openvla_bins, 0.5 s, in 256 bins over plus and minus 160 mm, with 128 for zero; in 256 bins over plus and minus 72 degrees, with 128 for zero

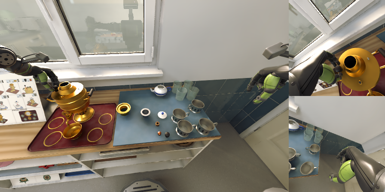R 407 -7 369, 1 75 67, 39 -61 68, 38, tips 15 10 124, 15 84 125, 6 43 74, -10 40 66, -22 39 60. L -459 -47 500, 0 75 66, 27 64 -72, 26, tips 15 -26 124, 24 -67 125, 6 -68 125, -10 -40 59, -21 -39 53. Base. Head -6 42. Camera 545, 0 -74 -67

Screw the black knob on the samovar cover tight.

129 128 129 128 128 128 101 128 128 128 128 128 128 128 128 128 128 128 128 128 128 128 129 127 130 128 77 83 74 128 128 128 128 128 128 128 128 128 128 129 130 128 128 129 128 128 128 128 128
